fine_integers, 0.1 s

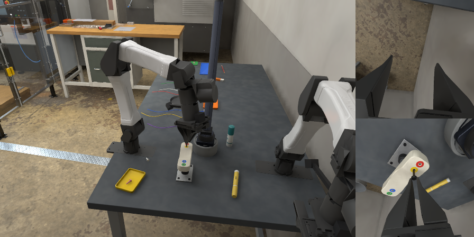R 118 -59 124, 16 22 -96, -82 58 0, 9. L 399 296 129, -1 -1 -100, -2 100 -1, 75. Camera 832 52 643, -84 -17 -51, -20 98 0
11753,-5874,12350,-13325,25681,1806,872,39864,29623,12880,387,-31308,164,7500

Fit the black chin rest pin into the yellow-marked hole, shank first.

11665,-5825,11868,-13334,25696,1856,0,39864,29616,12881,384,-31308,164,7500
